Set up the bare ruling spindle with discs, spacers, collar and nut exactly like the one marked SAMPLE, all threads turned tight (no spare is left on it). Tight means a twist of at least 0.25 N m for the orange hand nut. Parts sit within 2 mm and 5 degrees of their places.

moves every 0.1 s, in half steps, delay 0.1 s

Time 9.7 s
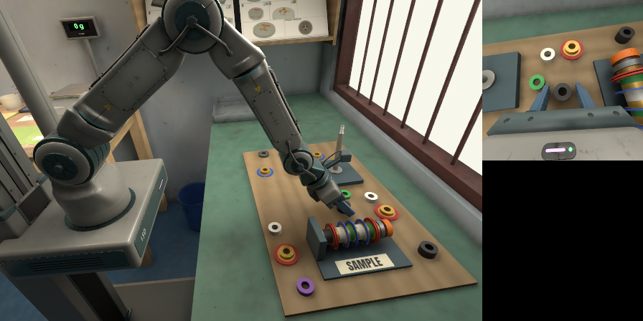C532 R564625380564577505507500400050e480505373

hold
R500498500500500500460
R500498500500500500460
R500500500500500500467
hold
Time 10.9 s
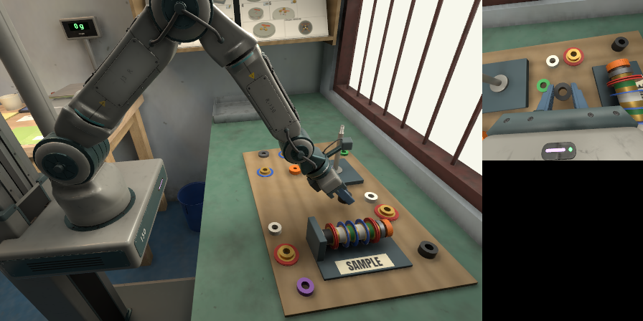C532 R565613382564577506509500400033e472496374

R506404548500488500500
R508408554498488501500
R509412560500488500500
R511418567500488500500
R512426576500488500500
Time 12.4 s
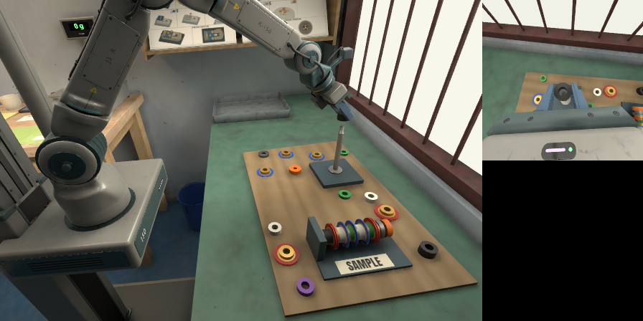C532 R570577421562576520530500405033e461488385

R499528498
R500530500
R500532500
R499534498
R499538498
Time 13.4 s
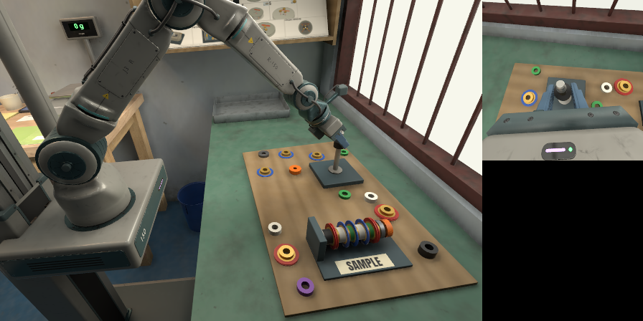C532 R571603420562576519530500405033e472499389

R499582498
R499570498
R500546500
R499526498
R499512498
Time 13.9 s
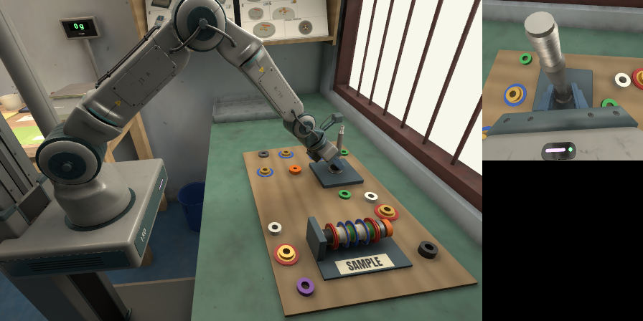C532 R570619420562576519530500405033e479508391

hold
hold
R499500498500500500517
hold
R500500500
hold
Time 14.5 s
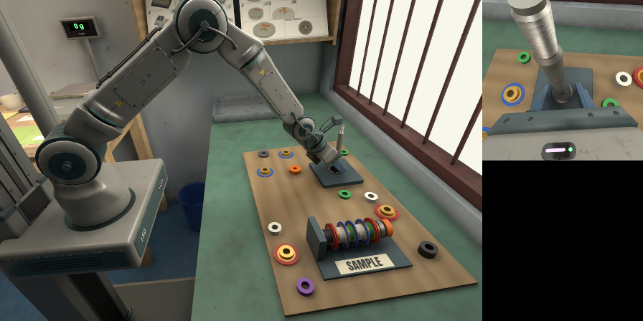C532 R570620420562576520530500405050e479508391

hold
hold
R475496492
R451494478500502500500
R432490460500506500500
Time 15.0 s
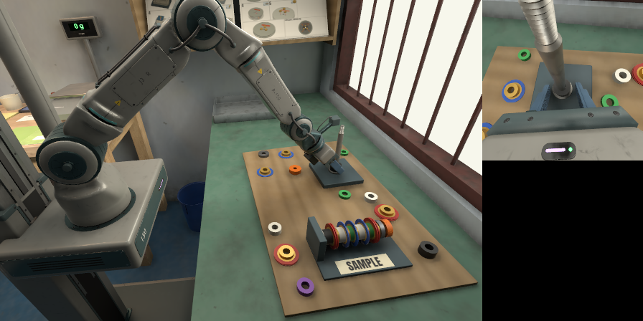C532 R565619418562576519530500404050e476505390

R421492444500512500500
R422492432500516500500
R428492422500518500500
R436494413501518502500
R439494409501520502500
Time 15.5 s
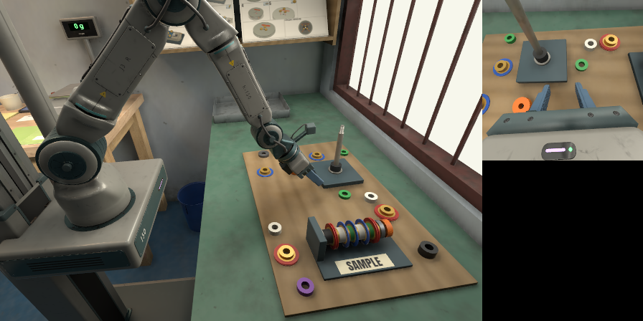C532 R547617401564576511517500402050e468495388

R444494405500520500500
R446494407498518501500
R450496404498518501500
R451496401500520500500
R451498401500520500500
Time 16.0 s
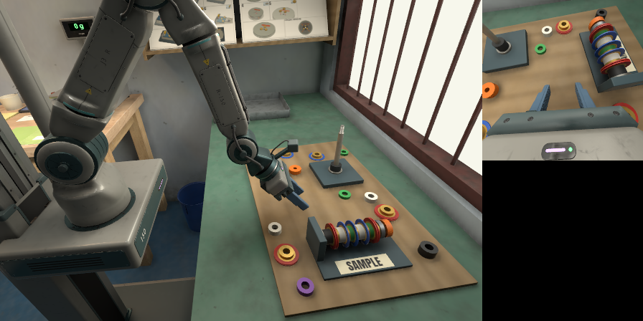C532 R532615375565576499499500400050e463488379

R450500404500518500500
R448504406501518502500
R449504410501518502500
R458504428498514501500
R468504450498510501500
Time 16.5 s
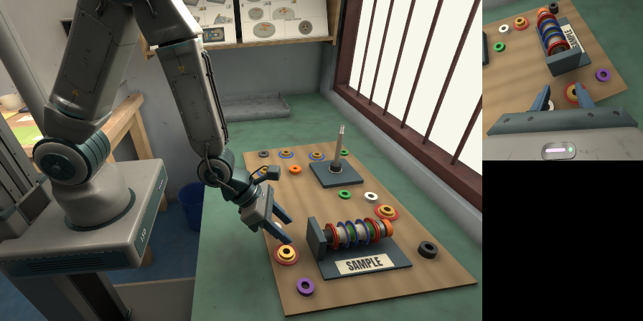C532 R518616348563577488481500402050e459485365

R483502475500506500500
hold
hold
R500500500
R502502499
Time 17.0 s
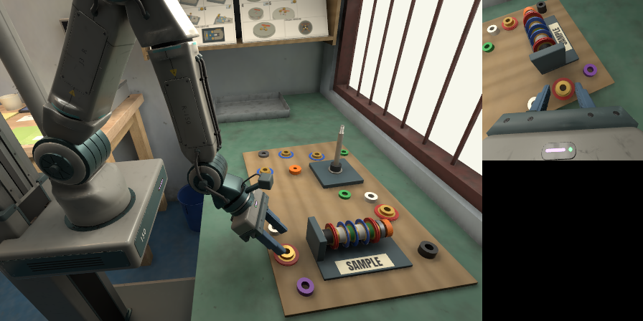C532 R516616345563577487479500402050e459485364

R514506496
R524514496
R518528497
R508538498
R502530499
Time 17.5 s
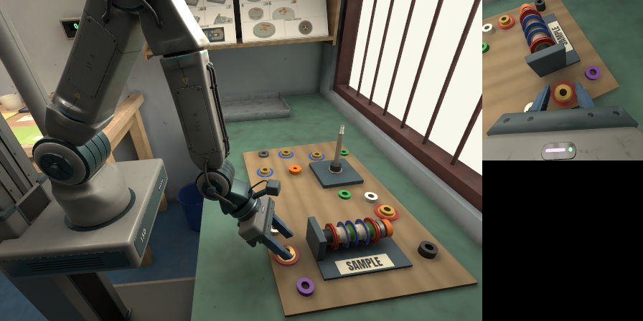C532 R519621344563577487479500402050e463489363

R500518500
hold
R500502500
R500500500500500500460
R500500500500500500460
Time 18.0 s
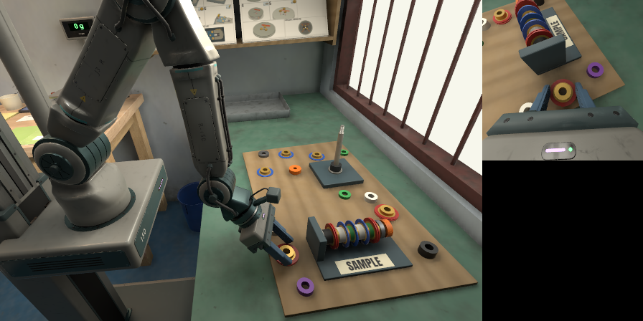C532 R519624344563577486479500402050e468492363

R500500500500500500460
hold
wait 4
R497476497
R497450495
R503426505500498500500
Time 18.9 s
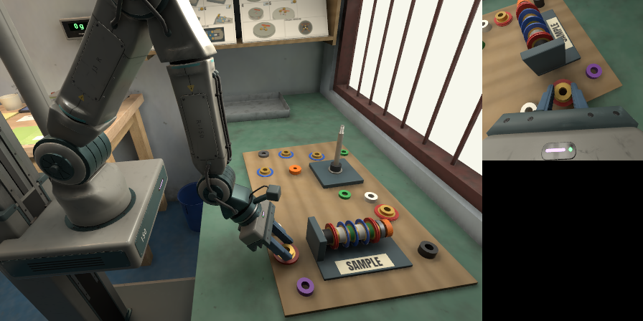C532 R519621344563577486479500402033e466491363

R514412523500494500500
R528412542500490500500
R538422556500486500500
R546434566500484500500
R552440571500484500500
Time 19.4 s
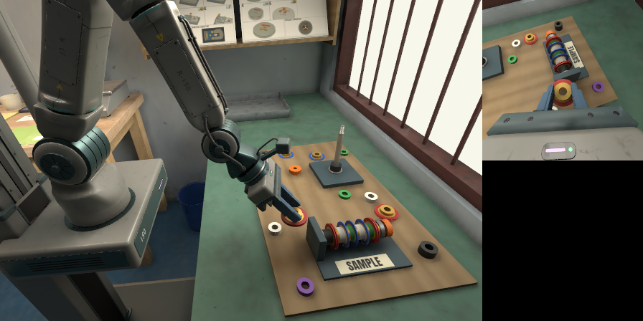C532 R525599354563577492487500401033e447478366

R553446575499484498500
R554454579499484498500
R554458581500484500500
R554462581502484499500
R556466580502484499500
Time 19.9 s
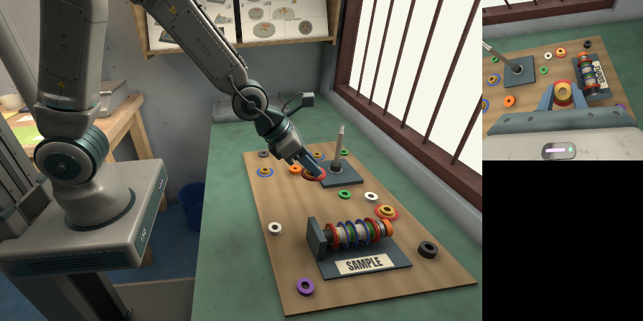C532 R540586375564577501503500400033e442476373

R557470582499484498500
R557474584499484498500
R558476586500484500500
R557480584500484500500
R557484584500484500500
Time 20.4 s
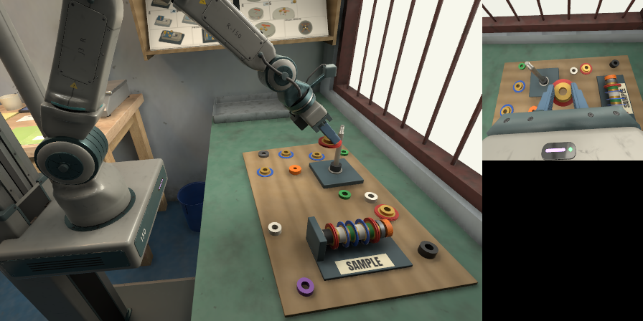C532 R556579398563577511517500402033e449479378

R557488584501484498500
R554490579501486498500
R543494563500490500500
R529496546500494500500
R514496523
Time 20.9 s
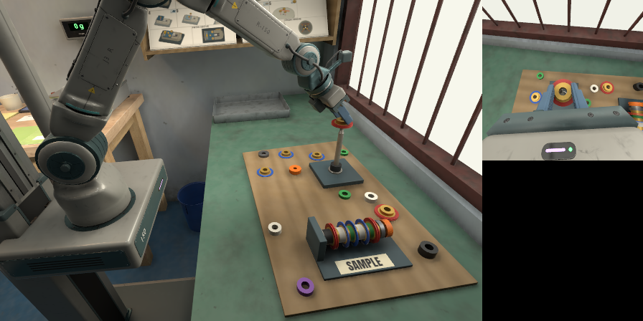C532 R569577419561577518529500404033e460487383

hold
R500498500
hold
R500502500
R499510498
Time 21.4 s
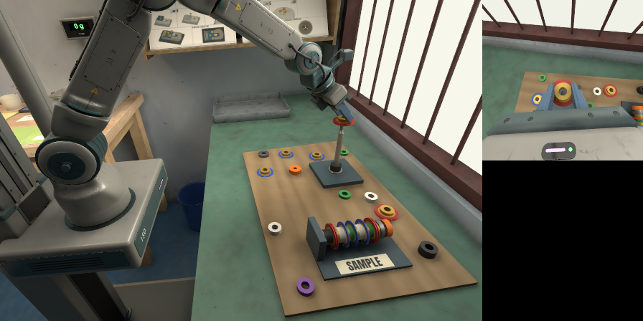C532 R571577420561577519530500405033e461488385

R499520498
R500528500
R498532501
R498532501
R500534500
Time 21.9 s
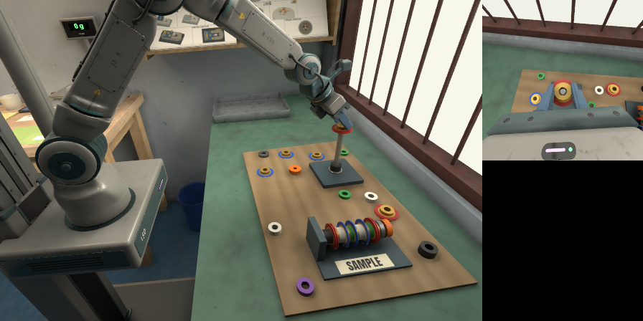C532 R570584420561577519530500405033e463490386

R499550498
R499566498
R500576500
R500580500
R500576500
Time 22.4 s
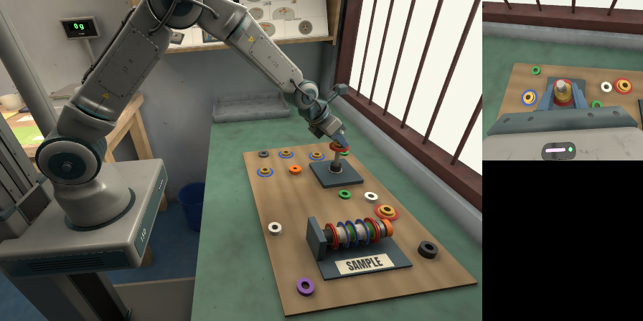C532 R570600420561577519530500405033e470496388

R500566500
R500544500
R500524500
R500508500
hold
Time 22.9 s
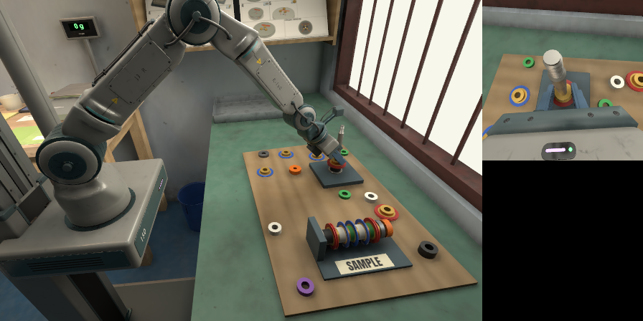C532 R570614420561577519530500405033e476504391

hold
R500502500500500500517
hold
hold
hold
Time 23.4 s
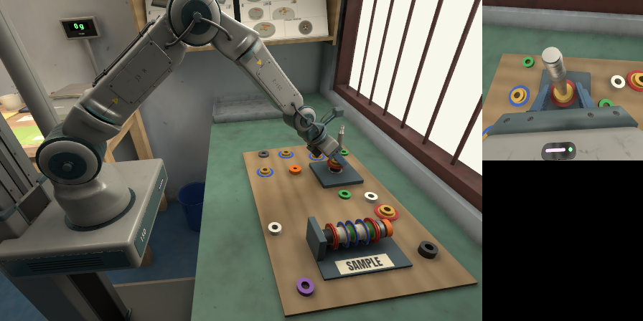C532 R570614420561577519530500404050e476504391

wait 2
R481498482
R459496463
R438494446500506500500
R427496436500510500500
R422498432500512500500
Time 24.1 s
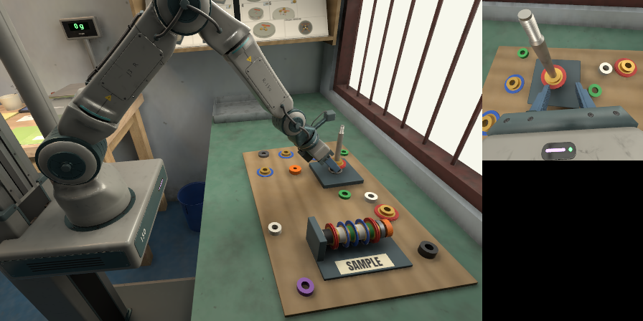C532 R560613411562577517527500404050e472499388

R422502425500514500500
R422504425500516500500e467470494
R423506427501516502500e469474492
R422506425501514502500
R424508423500514500500
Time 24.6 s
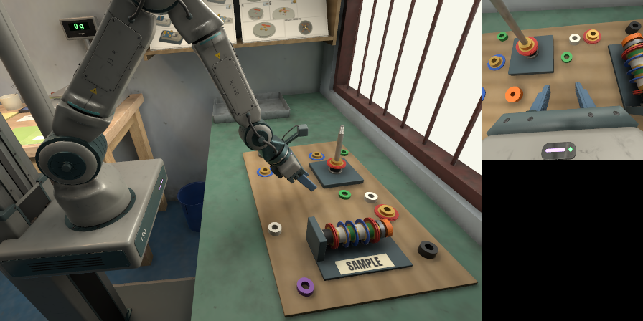C532 R539614391564577509514500401050e463490385

R424510425500516500500
R424512425498516501500
R425512427498514501500
R430510430500514500500
R444510444500512500500
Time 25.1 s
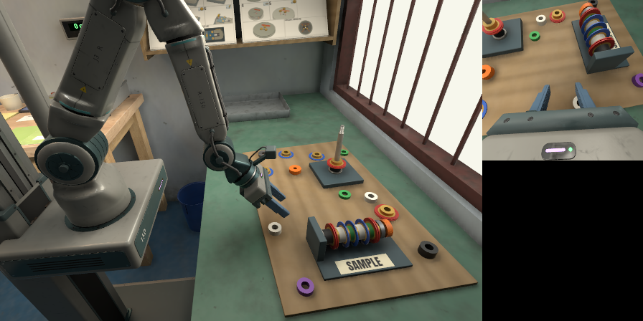C532 R518616371565576500500500400050e459486378

R466508464
R487504483501502502500
hold
hold
hold
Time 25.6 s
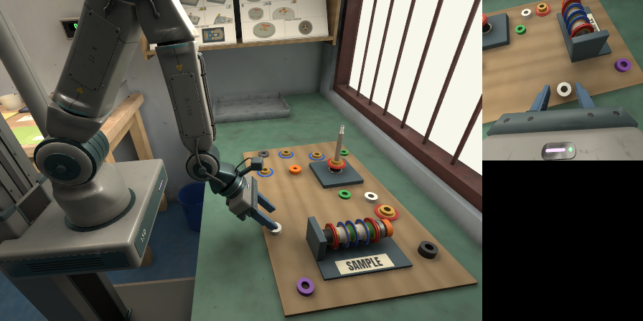C532 R512617364564577498496500400050e459485374

hold
R508512500
R516526498
R518532497
R512532499
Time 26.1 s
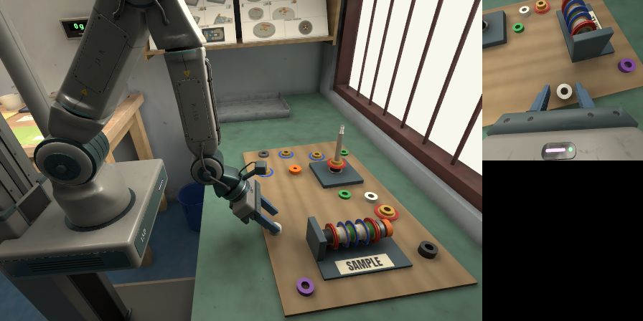C532 R514621364564577497496500400050e462488374

R504524499
R502514499
R500506500
hold
hold
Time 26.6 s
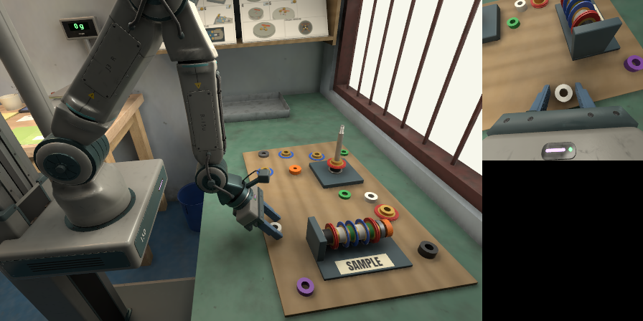C532 R515626363564577497496500400050e468493375

R500500500500502500460
R500500500500502500460
R500500500500500500460
R500500500500500500490
R500500500500500500490
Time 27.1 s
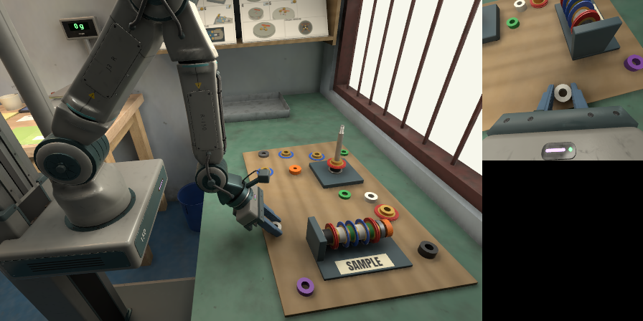C532 R515626363564577497495500400032e468493375

R500500500500500500490
hold
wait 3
R506474507
R517448516
R531432531500496500500
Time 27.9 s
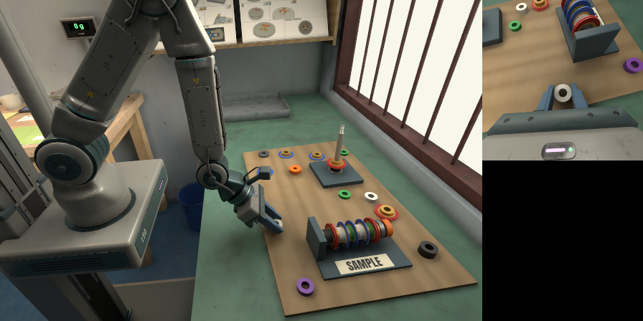C532 R517620365564577497495500400032e463489375

R545426546500492500500
R554426556500490500500
R557430561500488500500
R562436564500486500500
R567440565500486500500
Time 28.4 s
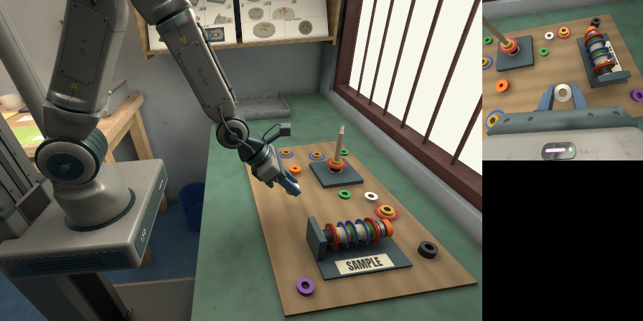C532 R532601380564577503505500400032e449480378

R567442567499486498500
R565446568499486498500
R568450569500486500500
R570452570500486500500
R570456570502486499500
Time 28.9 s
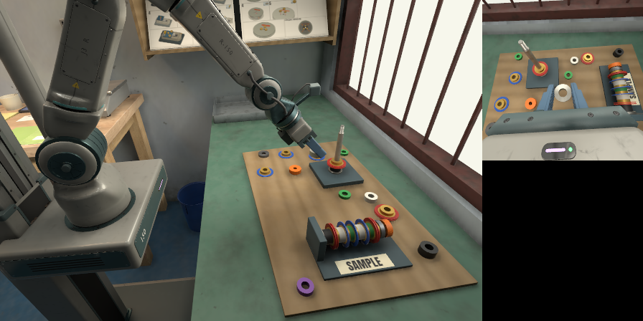C532 R549588397563577510517500401032e449480380

R571460572502486499500
R573466572500486500500
R570472570499488498500
R557482559499492498500
R540492541502494499500
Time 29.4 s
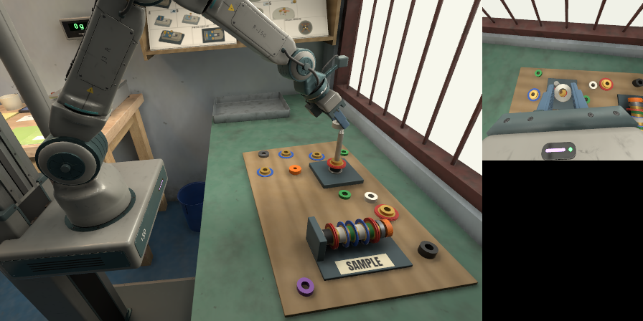C532 R569579418561577518529500404032e460488384

R520496522
hold
hold
hold
R501512498
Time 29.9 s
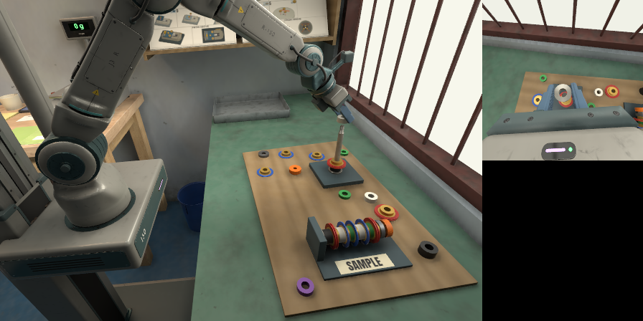C532 R571578421561577520530500405032e462489384

R501522498
R501528498
R502528499
R500530500
R500534500
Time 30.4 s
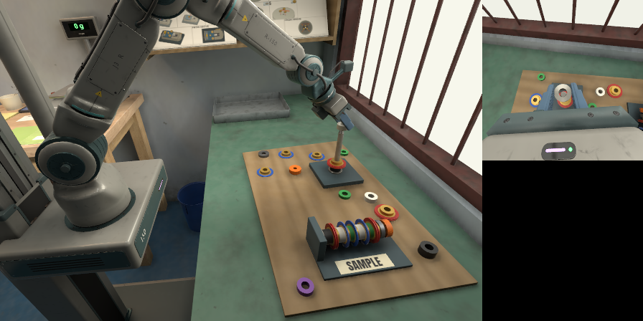C532 R572585421561577520530500405032e465492385

R500542500
R500558500
R503580503
R504580501
R504574501
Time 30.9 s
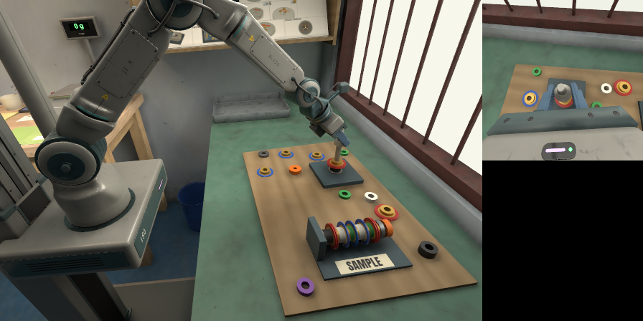C532 R571602421561577519530500405032e472499388

R504562501499500498500
R504544501
R505526503
hold
R502504501
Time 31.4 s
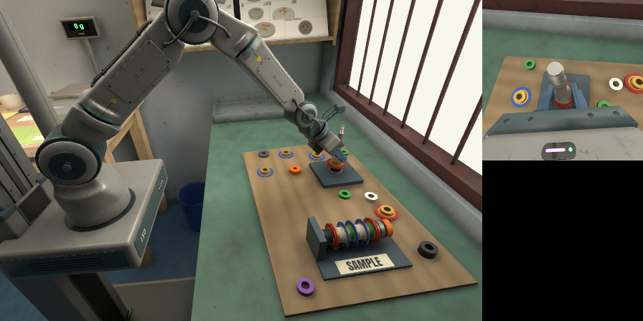C532 R571611421561577519530500405032e475504391

hold
hold
R504504501501500502518
hold
R502502501
hold
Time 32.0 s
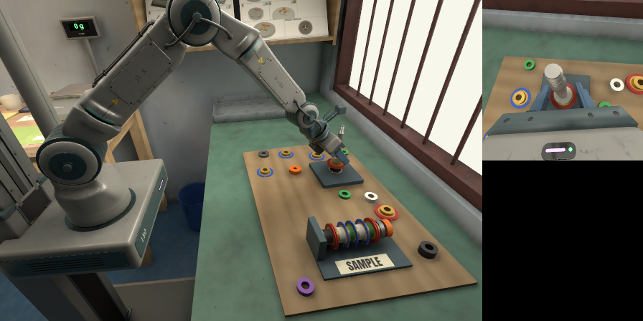C532 R572612421561577519530500405050e476504390

hold
hold
R476498496
R451496494500498500500
R433498511500494500500
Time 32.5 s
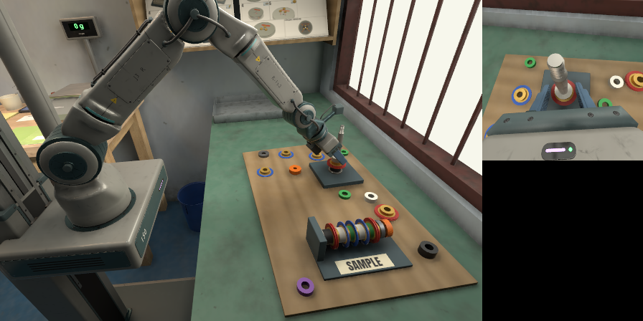C532 R567611420561577520531500405050e473501390

R427506536500490500500
R447514566500486500500
R475518587500486500500
R504522594498488501500
R520520590498488501500
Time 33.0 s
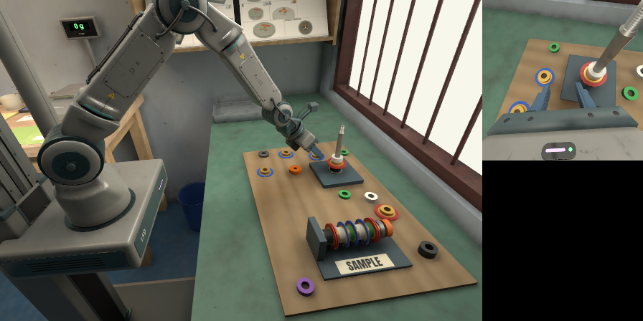C532 R556615438558577526541500409050e470502400

R525512572500490500500
R522506546502494499500
R512502524
R504500507500498500500
hold
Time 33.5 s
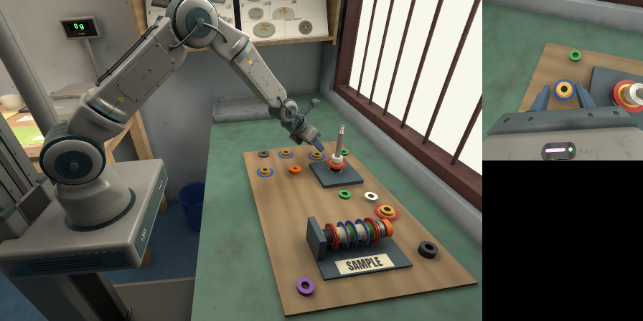C532 R560617450557577529546500411050e473507405

hold
R511510501
R520520505
R518532504
R507538502
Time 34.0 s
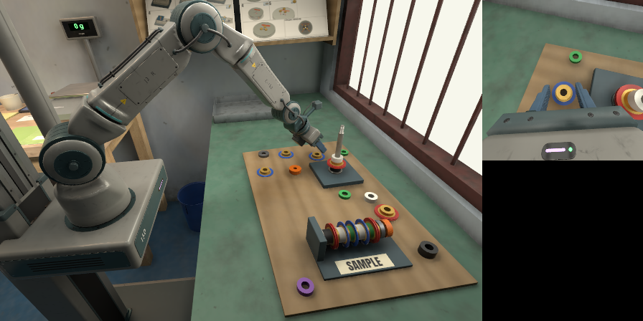C532 R563620450557577529546500411050e475510405

R500530500
R500518500
hold
R500502500
R500500500500500500460
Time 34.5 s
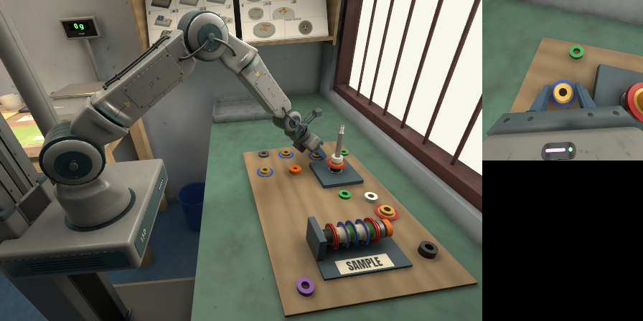C532 R563626451557577529546500411050e477515406

R500500500500500500460
R499500498500500500460
R499500498500500500490
R500500500500500500490
R500500500500500500490
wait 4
R500476500
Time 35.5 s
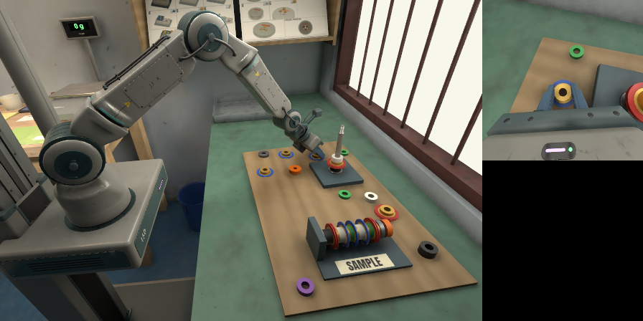C532 R563626450557577529546500411032e477515406

R499450498
R500424494500504500500
R503410489500506500500
R504402484500508500500
R504402476502510499500
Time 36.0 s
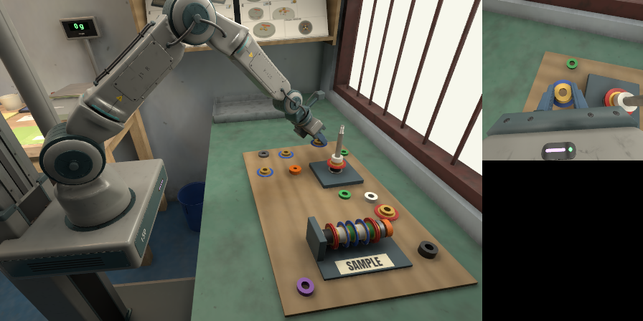C532 R564608449558577528544500410032e472506404

R506406469500510500500
R510410460500508500500
R512416449500508500500
R514424436500510500500
R518444427500510500500
